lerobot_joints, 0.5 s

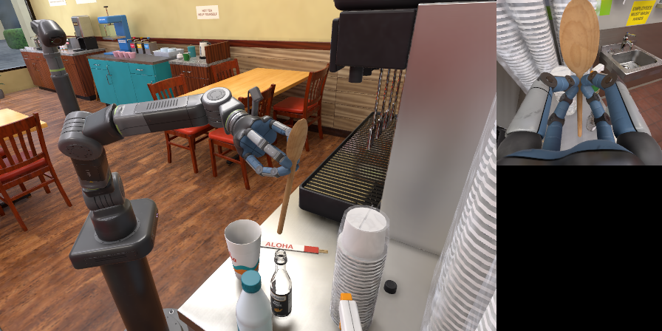R joints -100 -32 -104 76 77 -56 32, 549 -469 354, 44 -87 -21, -69 -18 -70, 6, tips 0 -11 144, 13 1 145, 3 11 145, -11 -2 145. Camera 410 -949 633, 11 87 -49, 99 -16 -6
{"j1.pos": -100.0, "j2.pos": -31.8, "j3.pos": -104.4, "j4.pos": 75.8, "j5.pos": 77.2, "j6.pos": -56.2, "j7.pos": 31.6, "grip.pos": 4, "thumb_x.pos": 0.0, "thumb_y.pos": -10.9, "thumb_z.pos": 143.9, "index_x.pos": 13.1, "index_y.pos": 1.4, "index_z.pos": 144.9, "middle_x.pos": 3.5, "middle_y.pos": 10.9, "middle_z.pos": 144.7, "ring_x.pos": -11.2, "ring_y.pos": -1.6, "ring_z.pos": 144.5}

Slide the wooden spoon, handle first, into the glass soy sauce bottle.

{"j1.pos": -98.8, "j2.pos": -29.8, "j3.pos": -108.9, "j4.pos": 76.6, "j5.pos": 66.1, "j6.pos": -52.5, "j7.pos": 41.1, "grip.pos": 0, "thumb_x.pos": 1.0, "thumb_y.pos": -3.9, "thumb_z.pos": 140.0, "index_x.pos": -0.9, "index_y.pos": 0.1, "index_z.pos": 136.8, "middle_x.pos": 0.4, "middle_y.pos": -3.9, "middle_z.pos": 136.7, "ring_x.pos": 1.9, "ring_y.pos": 0.8, "ring_z.pos": 137.0}
